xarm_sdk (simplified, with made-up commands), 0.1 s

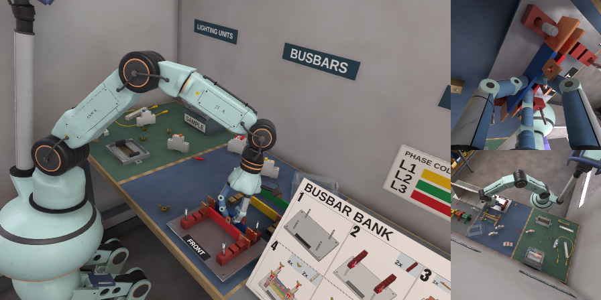R 269 -449 65, -27 1 -96, -96 -2 27, 12, tips 0 -4 143, 15 12 147, -15 12 147. Base. Camera -229 -891 654, 61 62 -50, 74 -66 9
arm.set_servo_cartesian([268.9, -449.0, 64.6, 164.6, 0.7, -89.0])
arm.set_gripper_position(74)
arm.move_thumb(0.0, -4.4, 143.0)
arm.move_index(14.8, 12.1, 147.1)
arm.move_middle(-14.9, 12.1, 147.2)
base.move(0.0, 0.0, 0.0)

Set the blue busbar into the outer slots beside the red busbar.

arm.set_servo_cartesian([268.9, -449.0, 60.6, 164.6, 0.7, -89.0])
arm.set_gripper_position(0)
arm.move_thumb(0.0, 12.9, 131.2)
arm.move_index(9.3, -2.3, 142.0)
arm.move_middle(-9.3, -2.3, 142.1)
